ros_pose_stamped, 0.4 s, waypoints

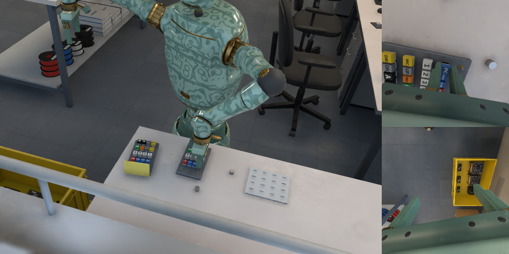R 443 -438 1054, 0 0 -100, 76 65 0, 110. L 407 322 781, 2 5 -100, 89 45 4, 17. Base. Camera 1208 927 1817, -59 -49 -65, -68 73 7
right_pose: {position: {x: 0.4427, y: -0.4380, z: 1.0541}, orientation: {x: 0.421, y: 0.907, z: 0.001, w: 0.000}}
right_gripper: {position: 0.1100}
left_pose: {position: {x: 0.4069, y: 0.3222, z: 0.7806}, orientation: {x: -0.526, y: -0.850, z: -0.024, w: 0.005}}
left_gripper: {position: 0.0170}
base: {forward: 0.0000, left: 0.0000, turn_left: 0.000}

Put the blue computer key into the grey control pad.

right_pose: {position: {x: 0.4431, y: -0.4380, z: 1.0546}, orientation: {x: 0.421, y: 0.907, z: 0.001, w: 0.000}}
left_pose: {position: {x: 0.4047, y: 0.3240, z: 0.7656}, orientation: {x: -0.527, y: -0.850, z: -0.022, w: 0.008}}
left_gripper: {position: 0.0000}
base: {forward: -0.0002, left: 0.0002, turn_left: 0.000}
